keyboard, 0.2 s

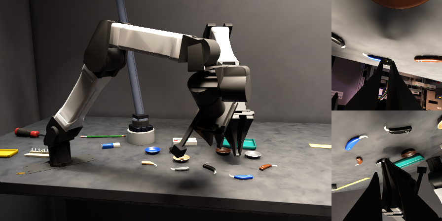R 122 222 679, 37 69 62, -81 -9 58, 24. L 205 280 783, 2 73 -68, 100 3 6, 11. Camera 321, 0 20 98, 100 0 0

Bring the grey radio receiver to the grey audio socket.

L> a5 f3 s3 e8 x2
